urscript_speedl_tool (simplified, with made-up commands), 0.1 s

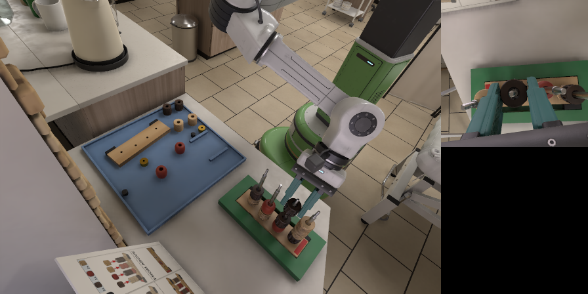R 222 488 248, -32 87 -39, -77 0 64, 33. Base. Camera 1366, 8 77 64, 99 -11 0

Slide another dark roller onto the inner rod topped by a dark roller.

speedl(in_tool([-0.048, -0.002, 0.085, 0.00, 0.00, 0.00]), a=5)
rq_move(191)
set_base([0.000, 0.000, 0.00])
